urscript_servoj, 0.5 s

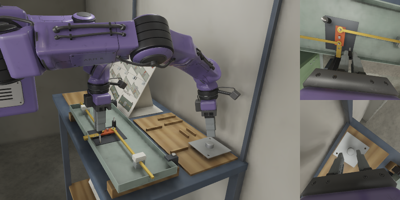R joints 100 20 50 57 86 74 57, 668 -237 89, 15 -15 -98, -71 -70 0, 40. L joints 94 5 75 109 -65 -89 -51, 314 -75 104, 0 0 -100, -1 -100 0, 14. Torso joints 823. Base. Camera 92 -778 483, 47 80 -36, 87 -49 5
servoj([1.7388, 0.3532, 0.8748, 0.9982, 1.4970, 1.2947, 1.0016]) # right
rq_move(145) # right
servoj([1.6465, 0.0940, 1.3032, 1.9106, -1.1295, -1.5481, -0.8853]) # left
rq_move(217) # left
set_torso([0.823])
set_base([0.000, 0.000, 0.0000])

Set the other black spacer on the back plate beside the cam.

servoj([1.6207, 0.0858, 1.2774, 1.8963, -1.1704, -1.5223, -0.8936]) # left
rq_move(255) # left
